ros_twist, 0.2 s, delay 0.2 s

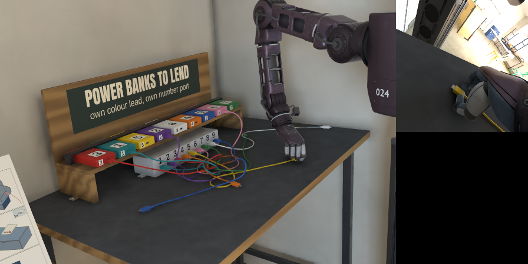R 84 -354 837, 0 0 -100, 16 99 0, 2, tips 15 27 90, 15 48 91, 6 36 59, -8 34 52, -17 33 48. Base. Camera 936 563 1322, -47 -83 -29, -85 51 -9

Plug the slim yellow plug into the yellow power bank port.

twist: {linear: {x: -0.024, y: -0.030, z: 0.122}, angular: {x: 0.00, y: -0.01, z: 0.45}}
gripper: {position: 0.000}
thumb: {thumb_x: 0.000, thumb_y: 0.000, thumb_z: 0.000}
index: {index_x: 0.000, index_y: 0.000, index_z: 0.000}
middle: {middle_x: 0.002, middle_y: 0.000, middle_z: -0.013}
ring: {ring_x: 0.000, ring_y: 0.000, ring_z: 0.000}
little: {little_x: -0.002, little_y: 0.000, little_z: -0.005}
cmd_vel: {linear: {x: 0.000, y: 0.000}, angular: {z: 0.00}}
